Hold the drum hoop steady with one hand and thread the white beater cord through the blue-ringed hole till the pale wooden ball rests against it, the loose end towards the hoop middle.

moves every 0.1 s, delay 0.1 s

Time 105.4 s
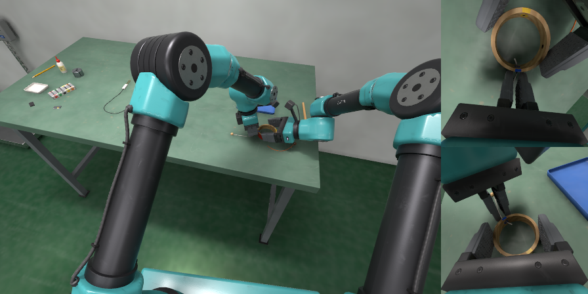C550 R546651403417539541544500590075 L533653401523597489500488401009

L514491501494506505500
L528494502
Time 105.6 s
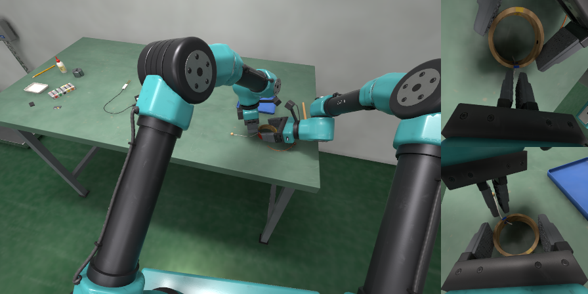C550 R546651403417539541544500590075 L533650401517596480493481402009

L534497501
L531502502
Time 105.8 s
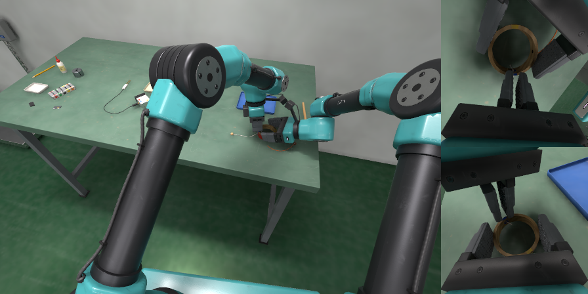C550 R546651403417539541544500590075 L539649401515596478491479403009

L520510501
L506516500
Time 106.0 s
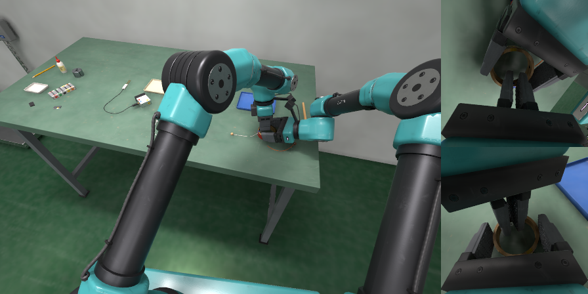C550 R546651403417539541544500590075 L546649402515596478491479403009

L498514500
L496510500
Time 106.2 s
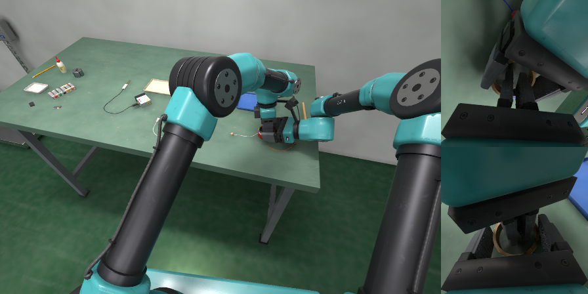C550 R546651403417539541544500590075 L547653402515596478492479403009

L497505500
hold
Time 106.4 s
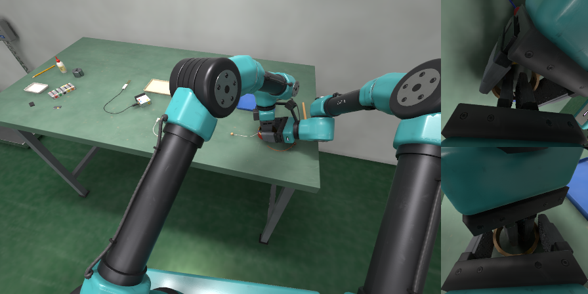C550 R546651403417539541544500590075 L547655402515596478492479403009

L500500500500500500491
hold
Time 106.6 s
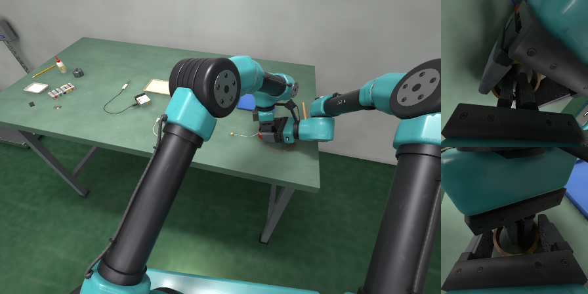C550 R546651403417539541544500590075 L546655402515596478492479403009

hold
hold
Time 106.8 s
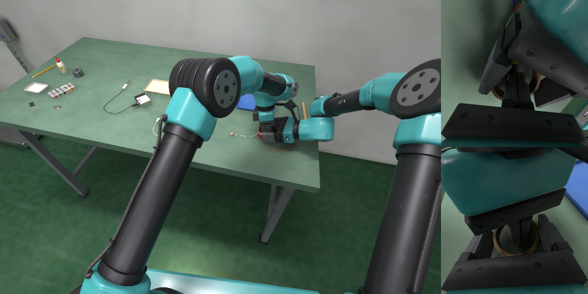C550 R546651403417539541544500590075 L546655402515596478492479403000

hold
hold
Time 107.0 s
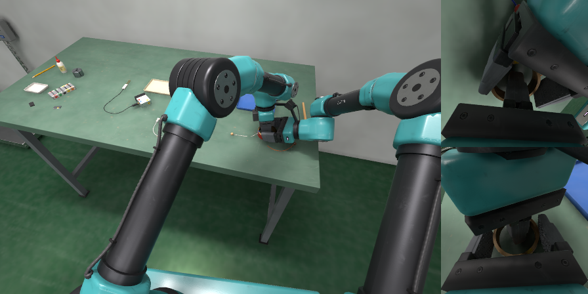C550 R546651403417539541544500590075 L546655402515596478492479403000

L501497500
L503493500
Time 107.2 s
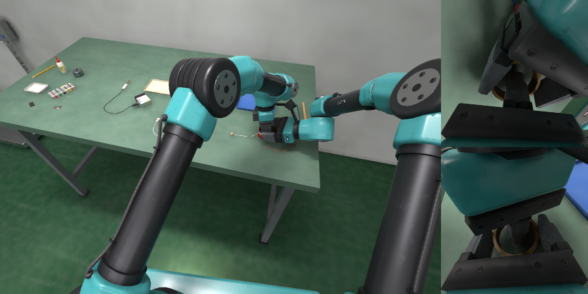C550 R546651403417539541544500590075 L546655402515596478492479403000

R500502500 L504490500
R500503501 L503488500500500499500
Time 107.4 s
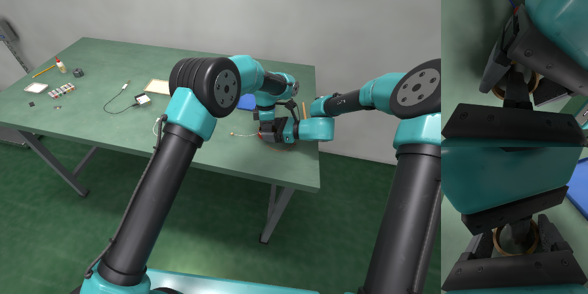C550 R546651403417539541544500590075 L547654402515596478492479403000

R500503501 L502482500499498494500
R500503500 L501477499497496489500
